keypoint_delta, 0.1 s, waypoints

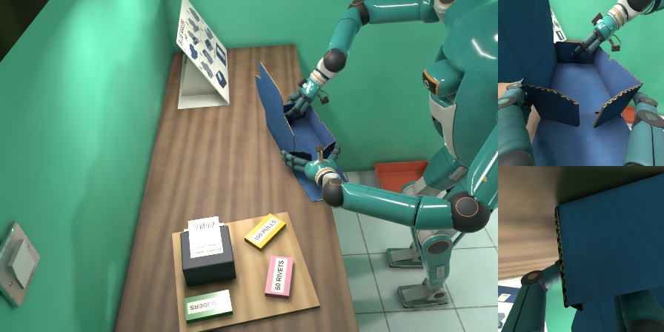R 80 869 1189, -67 71 -22, 17 -15 -97, 4, tips 0 -11 142, 12 8 142, -12 12 145. L 136 858 979, -18 23 96, 98 -2 18, 126, tips 0 86 140, 12 -80 143, -12 -77 144. Base. Camera 907, -4 68 73, 100 6 0

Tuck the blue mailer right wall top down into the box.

R500500499502498494500499502t500520490i500491496m500481491 L499500502502499499501499501t500496502i500500500m500501501 B500500500
